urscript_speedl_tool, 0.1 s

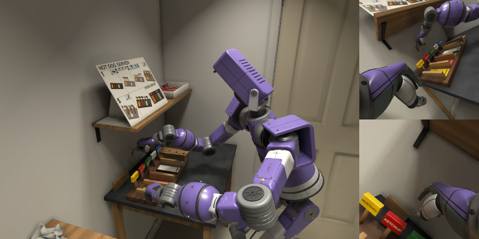R -235 628 1135, -36 93 5, -92 -36 16, 5, tips 19 45 122, 21 90 125, 5 40 64, -10 38 58. L -115 665 799, -20 94 28, 54 34 -77, 28, tips 14 -25 125, 21 -68 125, 4 -68 125, -13 -69 122. Base. Camera 792, -1 34 94, 100 2 0

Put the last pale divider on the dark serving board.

speedl(in_tool([0.093, 0.088, 0.121, 0.35, -0.17, 0.47]), a=5) # right
rq_move(241) # right
set_thumb([0.000, 0.000, 0.000]) # right
set_index([0.000, 0.000, 0.000]) # right
set_middle([0.000, 0.000, 0.000]) # right
set_ring([0.000, 0.000, 0.000]) # right
speedl(in_tool([0.000, 0.000, 0.000, 0.00, 0.00, 0.00]), a=5) # left
rq_move(180) # left
set_thumb([0.000, 0.000, 0.000]) # left
set_index([0.000, 0.000, 0.000]) # left
set_middle([0.000, 0.000, 0.000]) # left
set_ring([0.000, 0.000, 0.000]) # left
set_base([0.000, 0.000, 0.00])
